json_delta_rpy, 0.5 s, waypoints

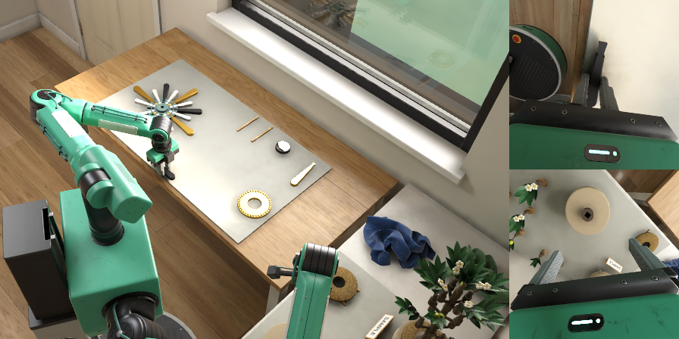R 478 -281 1111, 1 0 -100, 22 98 1, 110. L 270 503 803, 1 0 -100, 88 48 1, 18. Base. Camera 101 -810 2317, 24 61 -75, 95 -30 6

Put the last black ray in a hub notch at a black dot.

{"left": {"position": {"x": -0.4, "y": 4.6, "z": 29.1}, "rotation": {"roll": -0.2, "pitch": 0.3, "yaw": 2.5}, "grip": 0.08}, "base": {"forward": 0.1, "left": 0.2, "turn_left": 0.0}}
